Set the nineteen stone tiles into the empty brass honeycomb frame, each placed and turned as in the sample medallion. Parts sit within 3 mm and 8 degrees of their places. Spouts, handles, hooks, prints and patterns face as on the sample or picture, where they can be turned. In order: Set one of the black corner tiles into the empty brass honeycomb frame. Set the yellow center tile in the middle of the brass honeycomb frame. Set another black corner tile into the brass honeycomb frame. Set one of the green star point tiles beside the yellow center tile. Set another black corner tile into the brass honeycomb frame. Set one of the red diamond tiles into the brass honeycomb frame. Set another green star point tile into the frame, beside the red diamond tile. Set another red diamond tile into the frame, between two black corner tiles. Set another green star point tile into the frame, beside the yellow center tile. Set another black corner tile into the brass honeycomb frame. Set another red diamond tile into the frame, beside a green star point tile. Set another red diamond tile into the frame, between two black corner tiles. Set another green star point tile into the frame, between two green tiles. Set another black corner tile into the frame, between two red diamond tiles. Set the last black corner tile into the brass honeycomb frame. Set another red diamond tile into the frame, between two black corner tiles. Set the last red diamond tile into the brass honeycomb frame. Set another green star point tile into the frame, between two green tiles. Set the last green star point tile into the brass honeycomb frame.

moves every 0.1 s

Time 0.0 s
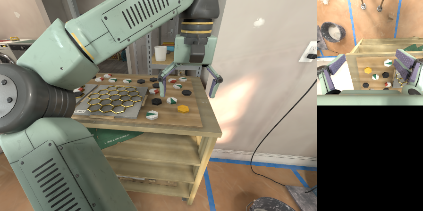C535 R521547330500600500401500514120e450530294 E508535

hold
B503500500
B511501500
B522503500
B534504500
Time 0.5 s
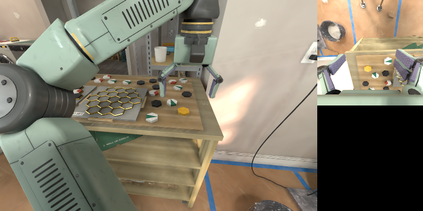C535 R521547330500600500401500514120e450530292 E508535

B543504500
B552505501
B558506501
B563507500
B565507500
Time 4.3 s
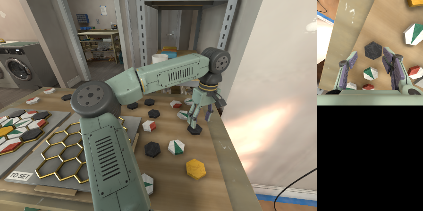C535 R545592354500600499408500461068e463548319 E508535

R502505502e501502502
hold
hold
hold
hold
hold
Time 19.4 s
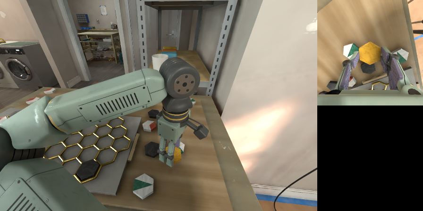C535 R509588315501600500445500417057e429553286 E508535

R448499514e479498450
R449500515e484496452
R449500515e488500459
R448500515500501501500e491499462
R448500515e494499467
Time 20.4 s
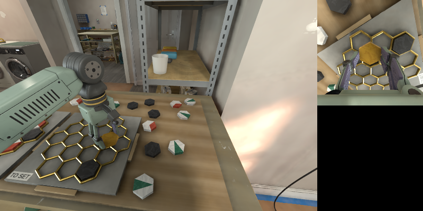C535 R453589330501600500443500418057e420554250 E508535

R449504514e500499493
R456505513e498506500
R464506511e498506502
R475504508500501501500
R483503506
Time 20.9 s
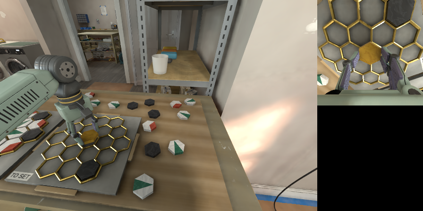C535 R434592335501600500442500419057e419556249 E508535

R491502504
R496501502
hold
hold
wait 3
R500504500
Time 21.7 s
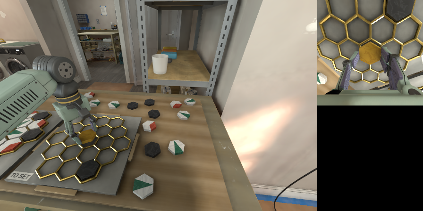C535 R432592335500600500442500419057e419556250 E508535

R500508500
R500510500
R500509499
R500507499
R500504500
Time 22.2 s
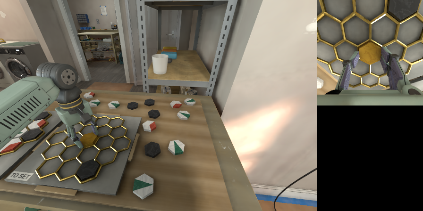C535 R432597335500600500442500419057e418559249 E508535

R500502501
R500502500500500500510
R500501500500500500505
hold
hold
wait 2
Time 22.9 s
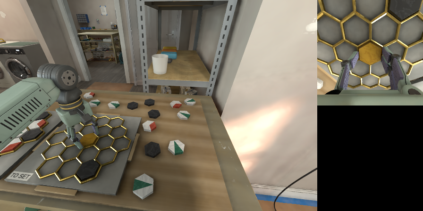C535 R432597335500600500442500419062e418559249 E508535

R500497500
R501493500
R505489503500503500500
R510487508500505500506
R519486514500508501500
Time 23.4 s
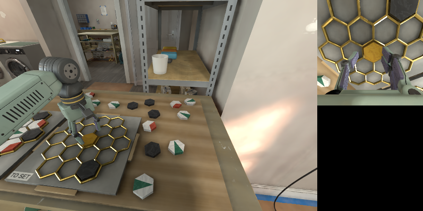C535 R435593338500600500438500422065e419557251 E508535

R527486519500509501500
R536489525500510500500
R540493528500510499500
R542497530500511500500
R542499530501510500500
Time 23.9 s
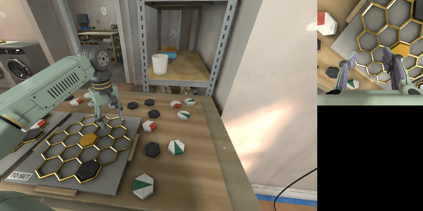C535 R453588351500600499425499434068e423553269 E508535

R542500530501510500500
R542500530500510500500
R542501530500510500500
R543503530501510499500
R542505529501510499500
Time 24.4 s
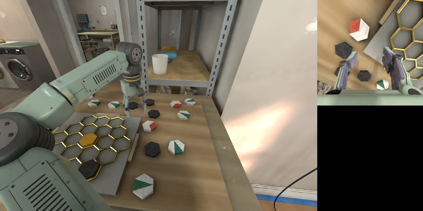C535 R478589369500600500413500451068e433552291 E508535

R541507529501510500500
R536508525501510500500
R530508521501510500500
R520506514500508500500
R513503510500505500500
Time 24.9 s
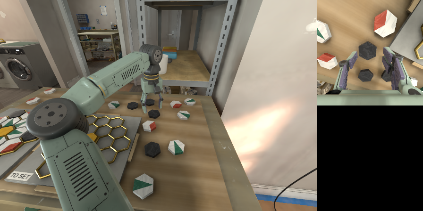C535 R494593380500600499406499466068e445554307 E508535

R507502505501503500500
R504501502
R501500501
hold
hold
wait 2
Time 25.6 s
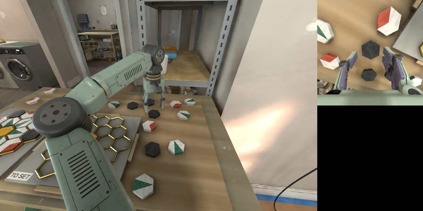C535 R495593381500600500405500468068e446554308 E508535

R499507500
R499514500
R499517501e497505499
R499514501
R499510500
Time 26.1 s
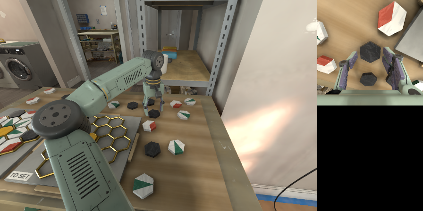C535 R495598381500600500405500468068e445556308 E508535

R500506500
hold
hold
R500500500500499500486
hold
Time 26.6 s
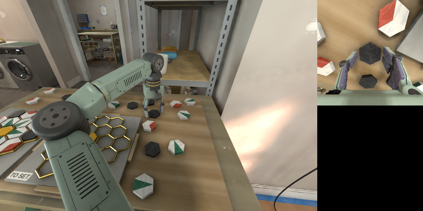C535 R495600381500600500405500467067e444557308 E508535

hold
hold
hold
hold
R500496500500501500492
R500491499
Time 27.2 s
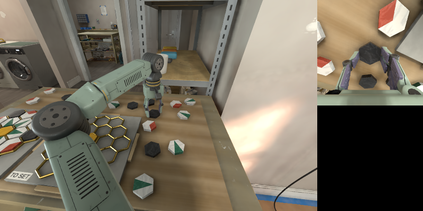C535 R495600381500600500405500468057e444556308 E508535

R497486495500502500500
R493482488500504500500
R487481479500507500500
R481482471500509500500
R476485462499510500500
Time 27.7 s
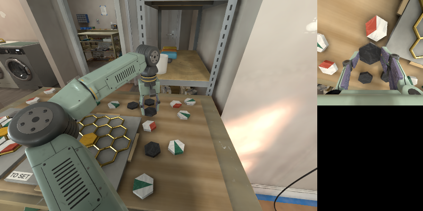C535 R491592375500600501403500475057e439553300 E508535

R473490457499509500500
R471496455499509500500
R471500454499510500500
R471504454499510500500e477500451
R472505456499509500500e482494448
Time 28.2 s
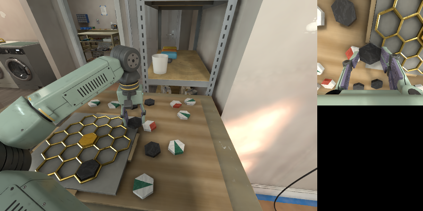C535 R476589351500600501400500493057e425555277 E508535

R475505460498509500500e485501455
R480505468499509500500e488510467
R485505477499508500500
R491503486499505500500
R495502492
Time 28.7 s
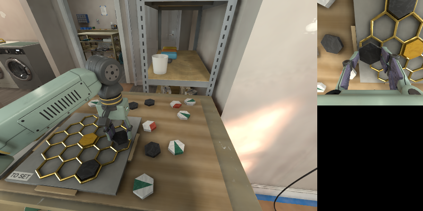C535 R465592333500600500400500509057e419558260 E508535

R497501496
hold
hold
hold
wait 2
R500504500500501500500e501497498
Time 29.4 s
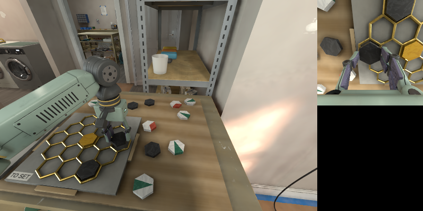C535 R464592332500600500400500510057e419558259 E508535

R501508500e501494494
R501510500e501494493
R500509500e501494494
R500507500
R500505500
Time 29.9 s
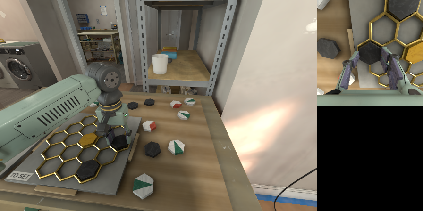C535 R465596332500600500401500510057e420556257 E508535

hold
R500501500500500500510
R500501500500500500505
hold
hold
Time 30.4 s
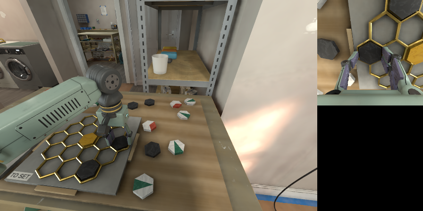C535 R465598332500600500401500510062e419556257 E508535

hold
hold
R500497500
R501493500500499500500
R505489503500497500500
R511487507500496500506
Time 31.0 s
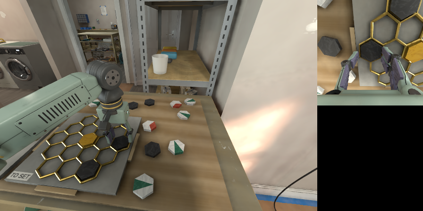C535 R465595333500600500400500508062e420555257 E508535

R521486514500494500500
R530486520500492500500
R538489526500491500500e516487541
R543493529500491500500e518495548
R546497531500491500500
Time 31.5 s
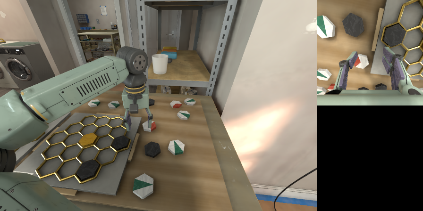C535 R485588346500600499400500492068e427548276 E508535

R547499531501491499500
R547499531501491499500
R546500531501491500500e530498544
R546502531501492500500e531506545
R546504531501492499500e534505542
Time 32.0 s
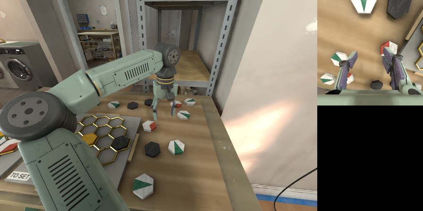C535 R509589363500600499403500476068e443546300 E508535

R546505531501491499500
R544507530501491500500
R538508527501491500500
R532508523501492499500
R522506515501494499500
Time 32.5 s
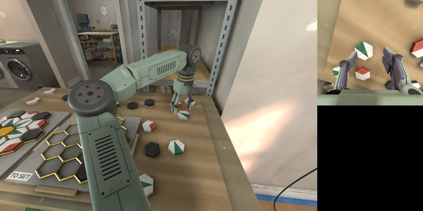C535 R530592377500600499408500461068e462546317 E508535

R515504510501495500500
R508502506
R503501503
hold
R500500501
hold
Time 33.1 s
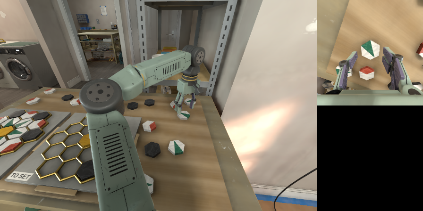C535 R533593379500600500409500458068e467547320 E508535

hold
hold
R500506500
R500513500
R499516500
R499515500
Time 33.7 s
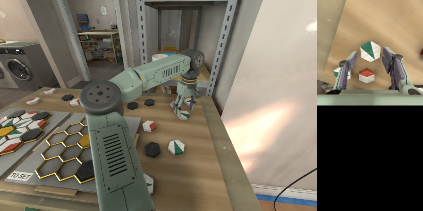C535 R533598379500600500409500458068e466549320 E508535

R500510500
R500506500
hold
R500501500
R500500500500500500486
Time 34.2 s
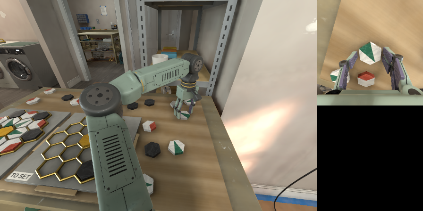C535 R533601379500600500409500458068e465550321 E508535

hold
hold
hold
hold
hold
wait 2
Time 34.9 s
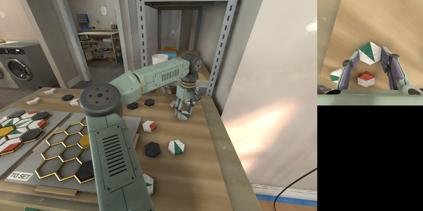C535 R533601379500600500409500458057e465550320 E508535

R500496500500500500492
R499491500
R495486498500498500500
R488482496500497500500
R477481492500496500500
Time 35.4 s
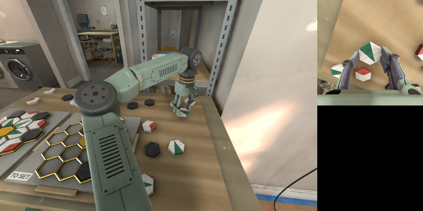C535 R529594378500600500410500456057e464548319 E508535

R467482488500495500500
R458486486499494500500
R453489484499494500500
R452495483499495500500e467496469
R450498482500495500500
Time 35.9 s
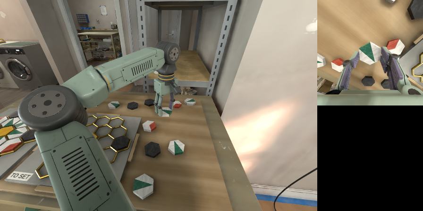C535 R508589371500600500415500447057e448544305 E508535

R451500483500494500500
R450500483499494500500
R451500483499494500500
R450500482499494501500
R451500483499495501500
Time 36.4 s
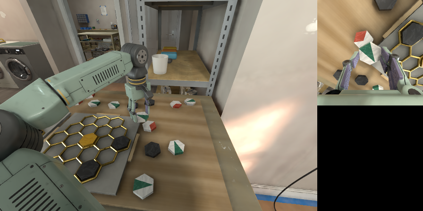C535 R479589360500600500422500438057e433546287 E508535

R451500483500495500500
R450500483500494500500e484503466
R450499483500494501500
R451499483499494501500
R451500483499494500500
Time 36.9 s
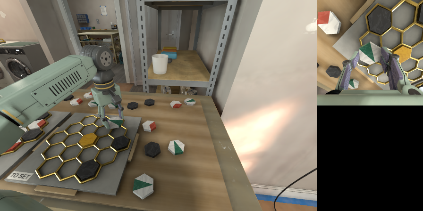C535 R452588350500600500429500430057e424549269 E508535

R450501483500495500500
R450502483500495501500
R450504482500494501500
R452505483500494500500
R457505485500494500500
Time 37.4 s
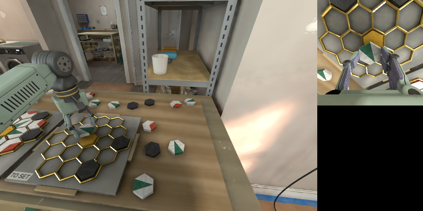C535 R426590341501600500437501423057e420554255 E508535

R466505488500495501500e499500486
R475504492499496501500e500499490
R485502495500497501500
R491501497
R496501498500499500500
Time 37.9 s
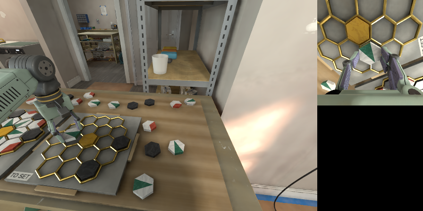C535 R416592337500600500441500419057e419554250 E508535

hold
hold
hold
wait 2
R500503500
R500508500
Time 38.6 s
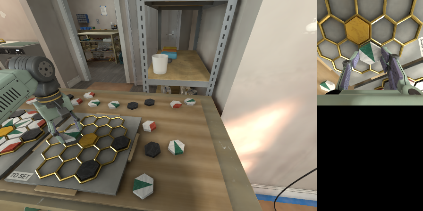C535 R416593337500600500442500419057e419555250 E508535

R500510500
R499509500
R499507500
R500505500
R500503500
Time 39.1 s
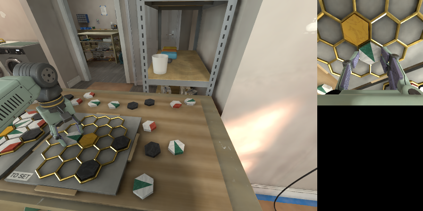C535 R416597337500600500442500419057e419557249 E508535

R500502500500500500510
R500500500500500500505
hold
R500500500
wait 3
R500497500
